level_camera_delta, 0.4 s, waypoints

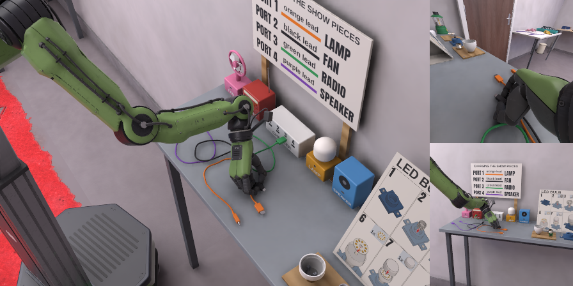R 27 1131 857, 42 88 -21, -44 0 -90, 5, tips 18 32 106, 18 61 108, 6 43 75, -10 40 66. Base. Camera 1127, -6 74 67, 100 8 0

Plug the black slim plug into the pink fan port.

R499501500500500500496t500503498i501495498m500500498r500500498 B500500500
